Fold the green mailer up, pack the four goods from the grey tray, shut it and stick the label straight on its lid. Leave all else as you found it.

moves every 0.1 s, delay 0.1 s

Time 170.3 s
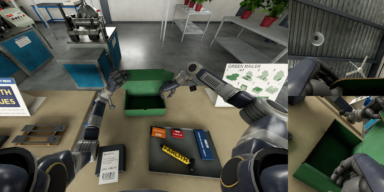C550 R540623353499600501400499499020t515529625i521565625m504565625r487565622l473567609e609575293 L478589363583486553500597525000t520455622i524443627m504442628r486441624l473450609e437625273 E500550

L506490495469501499500
L506490496469501499500t500482492i496513495m500510496r502507497
L506489499469501499500t500495498i499504499m500503499r501502500
L506488502469501498500t500501500i501499500m500499500r500499500l500499500
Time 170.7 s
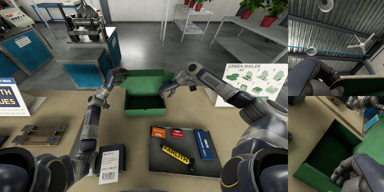C550 R540623353499600501400499499020t515529625i521565625m504565625r487565622l473567609e609575293 L479583361584512553501597476000t520455622i523443627m503442628r486442624l473450609e437630260 E500550

L505487503470501498500t500502500i501498500m501497500r500497500l500497500e483496501
L504487504473501498500t500503500i501497500m501497500r500497500l500496500e477493507
Rm498516505 L501492502484500499500t500504500i500495499m500495499r500496500l500495500
Rm498515505 L497496499494499500500t498514501i499490499m500491498r501493499l499485501
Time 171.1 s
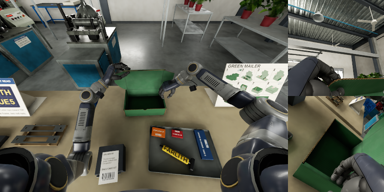C550 R539623352498600500400498499021t515529625i521565625m504565625r487565622l473567609e609575293 L479578362585528545503583444006t520459622i525439626m504438628r486438624l473446609e430628261 E500550

L484493492497500500500t496513501i498492499m500493498r501493498l500488500
R501507499500499498500t500495500i500504500m498519504r500504500l500504500 L470488486498501501500t496507502i497499500m500500499r501499498
R508493494503496500500t500490500i500509500m498526503r500509500l500509500 L465492489504504506500t497510501i498495500m500495500r501493499l500490499
R514479491507493503500m499526502e514494486 L469498495512508511500t499510501i499493500m500493500r500493499l500490500
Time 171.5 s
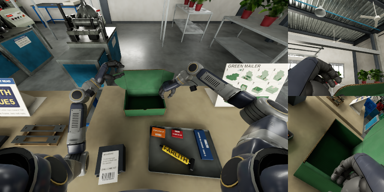C550 R541622351498600502400498496035t515525625i521569625m503580629r487569622l473572610e610575291 L469575358584531544499583444024t516472624i522433626m504433626r487432622l473432609e427627260 E500550

R516475499512488506500m501503498 L476502501518511515500l500491500
R515482509516484509500m502488497 L482505503521512516500t500504500i500497500r500497500
R514489516517482510500m501485498 L485507506522512516500
R513492518517482510500 L487508507522512516500
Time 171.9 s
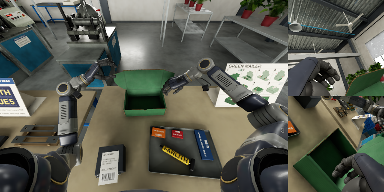C550 R546614354486597519403490477043t515520625i521574625m504581626r487574622l473576609e613575287 L461577358584538540474591468039t515480625i521426626m504425626r487425622l473424609e421623266 E500550

R513492519517482510500 L487509507522512517500m500501500
R514492518518482510500 L487509507521512517500
R514492518518482510500e490501511 L487508507521512517500e483471526
R513493518518482510500 L487508506522512517500e484469525
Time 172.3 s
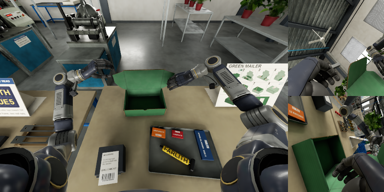C550 R552610364461584538417486446040t515519625i521574625m504575626r487574622l473576609e610580289 L454582362580546539447584509039t515480624i521426626m504426626r487425622l473423609e412610280 E500550

R514492520518482509500 L487509506522511517500
R514492520518482509500 L487508506521511517500
R512493518516484509500 L488507506519510516500
R511495516514486508500 L490507505517510514500
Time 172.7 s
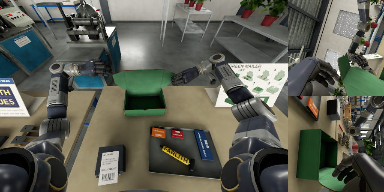C550 R557606372441568544434491425040t515519625i521574625m504575626r487574622l473576609e604578295 L449585365575552541434564539039t515480624i521426626m504426626r487425622l473423609e409601287 E500550

R508495512512489506500 L490507505517510514500
L488508505519510515500
L488510505521511517500
R501500498500500499500 L490514505522512517500
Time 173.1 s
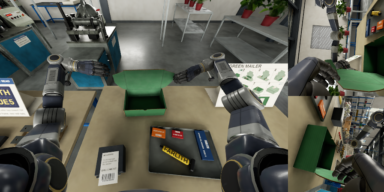C550 R559604376431557544445497417040t515519625i521574625m504575626r487574622l473576609e596573303 L443590368569556546432530567039t515480624i521426626m504426626r487425622l473423609e407588295 E500550

L496523505519510515500
L505537504513507510500e502504500
L510538502507504506500
L506520500
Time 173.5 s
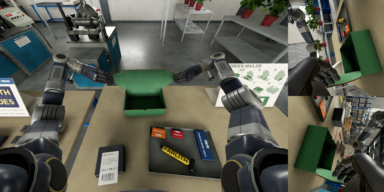C550 R559604376431557544445497417040t515519625i521574625m504575626r487574622l473576609e595572304 L443601370566557550437505578039t515480624i521426626m504426626r487425622l473423609e407586296 E500550

L502504499
hold
hold
hold
hold
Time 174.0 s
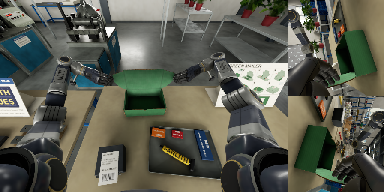C550 R559604376431558544445497417040t515519625i521574625m504575626r487574622l473576609e595572304 L444604371565557550437503578039t515480624i521426626m504426626r487425622l473423609e407588295 E500550

R499499497 L500499498
hold
hold
L501500498
hold
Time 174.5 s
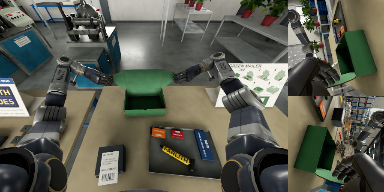C550 R559604376431558544445497417040t515519625i521574625m504575626r487574622l473576609e596573303 L444604370565557550437503578039t515480624i521426626m504426626r487425622l473423609e407588295 E500550

R498499498t500503500i500498501m500496500r500496500l500498500 L502500498t500496500i500504500m500504500r500504500l500502500
R488499496t500504499i500499500m500498499l500496500 L512499497t500495499i499504499m500502499l500504500
R478499493501500500500t501514497i500494499m500496499 L525499497t500498500i500503500m500503500r500502500l500501500
R476499494t500501500i500498500m500499500 L527499498501500501500t500495499i500504499m500502499r500501500l500502500
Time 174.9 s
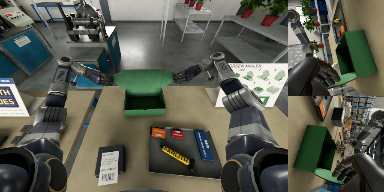C550 R557604375431558544445497417036t515521624i521573626m504572625r487571622l473574609e597574302 L446604370565557550437503578033t515477624i521429625m504429626r487428622l473425609e408590294 E500550

R481500496t500508498i500494499m500497499e500504499 L521499498t499500500i500501500m500501500r500501500
R482500497t499495501i500500501m500499500e498502501 L517500499
R483499498e497501502 L516500500
R489499498 L511500500i500499500
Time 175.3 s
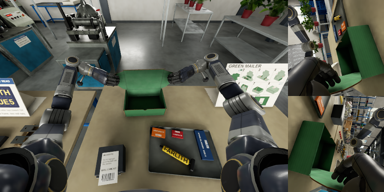C550 R548605374431557544445498417025t515529623i521568625m504570625r487570622l473573609e598577300 L456604370564558550437502578030t515475624i521431625m504430625r487429622l472427609e410593294 E500550

Rt500498501i500501500
L500499498
Rt500502500i500495499m500497500r500496500l500497500 Lt500498500i500502500m500503500r500504500l500503500
Rt500505500i500494500m500496500r500494500l500496500 Lt500496500i500504500m500505500r500505500l500504500
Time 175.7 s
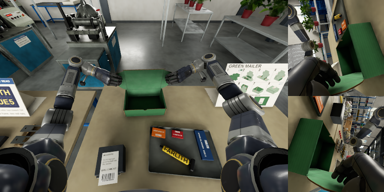C550 R545604374431557544445498417031t515523624i521570626m504570625r487570622l473573609e598578300 L459605370564558550437502578031t515476624i521430625m504430625r487430622l472427609e411594295 E500550

Rt500505500m500496500l500495500 Lr500505500l500505500
Rt500504500i500495500m500496500r500494500l500495500 Lt500497500i500504500m500505500r500505500l500505500
Rt500504500i500494500m500496500r500494500l500495500 Lt500497500i500504500m500505500r500505500l500506500
Rt500504500i500494500m500496500r500494500l500495500 Lt500497500i500504500m500505500r500506500l500506500
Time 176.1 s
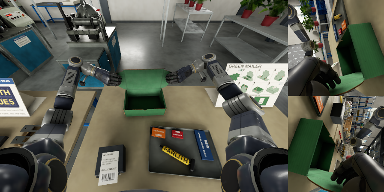C550 R545604374431557544445497417021t515528624i521564626m504565625r487564622l473567609e598578300 L459605370565557550437502578023t515472624i521434625m504435625r487435622l472433610e411594295 E500550

Rt500499500i500494500m500496500r501499499l500495500 Lt500497500i500504500m500505500r500506500l500506500
Ri500494500m500496500l500494500 Lt500501500i500504500m500505500r500501500l500506500
R499499499i500494500m500496500l500494500 Lt500502500i500504500m500505500l500506500
Ri500494500m500495500r500501500l500494500 Li500504500m500505500l500506500
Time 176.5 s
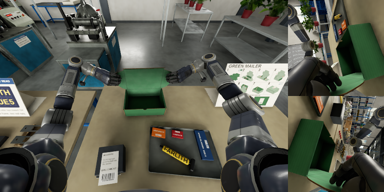C550 R545604374431557544445498417015t515529624i521556626m504560625r488561621l473561610e598578300 L459605370565557550437502578015t515471624i521440625m504442625r487439623l472440610e411594295 E500550

Rm500495500l500499500 Li500504500m500505500l501501500
Rm500495500 Li500505500m500501500
Rt500503500i500497499m501500500l500498499 Li500505500
Rt501515496i500493497m500498498r500499500l500499499 Li500505500
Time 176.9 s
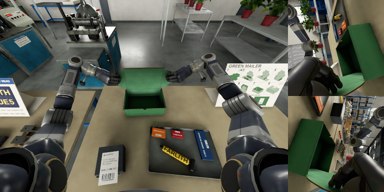C550 R545604374431557544445498417011t515527625i521551626m504555626r488562621l473557610e598578300 L459605370565557550437502578014t515474624i521445625m504446626r487439622l473444610e411594295 E500550

Rt503526492i499487495m500495497r500498499l500498499 Lt501489498i500503498m500505498r500502499l500501499
Rt504532487i498483492m500491496r500496499 Lt502481495i499506496m500507497r500503499l500502499
Rt503525489i497482491m501491495 Lt501484496i499504497l500501500
Rt503526489i497480490m501489495l501498500 Lt501487496i500504498m501509496
